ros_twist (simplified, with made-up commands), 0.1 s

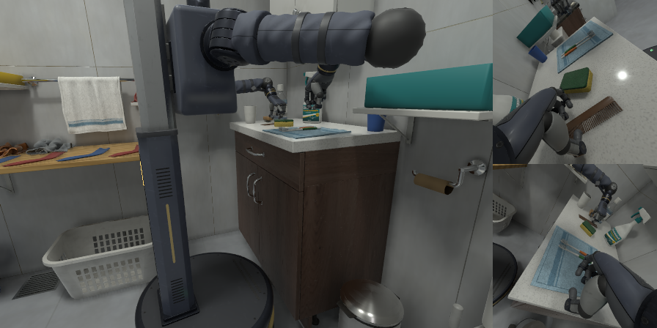R 399 -119 953, 0 0 -100, 27 96 0, 14, tips 17 26 106, 17 67 108, 6 43 74, -10 40 66, -21 39 59. L 541 357 885, 1 -1 -100, -11 99 -1, 29, tips 15 -17 107, 16 -78 108, 6 -43 74, -10 -40 66, -21 -39 59. Base. Camera -173 -810 1000, 40 88 -26, 91 -42 -3

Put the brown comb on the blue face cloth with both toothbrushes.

right_twist: {linear: {x: 0.000, y: 0.000, z: 0.000}, angular: {x: 0.00, y: 0.00, z: 0.00}}
right_gripper: {position: 0.014}
right_thumb: {thumb_x: 0.000, thumb_y: 0.000, thumb_z: 0.000}
right_index: {index_x: 0.000, index_y: 0.000, index_z: 0.000}
right_middle: {middle_x: 0.000, middle_y: 0.000, middle_z: 0.000}
right_ring: {ring_x: 0.000, ring_y: 0.000, ring_z: 0.000}
right_little: {little_x: 0.000, little_y: 0.000, little_z: 0.000}
left_twist: {linear: {x: 0.006, y: 0.018, z: -0.038}, angular: {x: 0.00, y: 0.00, z: 0.00}}
left_gripper: {position: 0.029}
left_thumb: {thumb_x: 0.000, thumb_y: 0.000, thumb_z: 0.000}
left_index: {index_x: 0.000, index_y: 0.000, index_z: 0.000}
left_middle: {middle_x: 0.000, middle_y: 0.000, middle_z: 0.000}
left_ring: {ring_x: 0.000, ring_y: 0.000, ring_z: 0.000}
left_little: {little_x: 0.000, little_y: 0.000, little_z: 0.000}
cmd_vel: {linear: {x: 0.000, y: 0.000}, angular: {z: 0.00}}
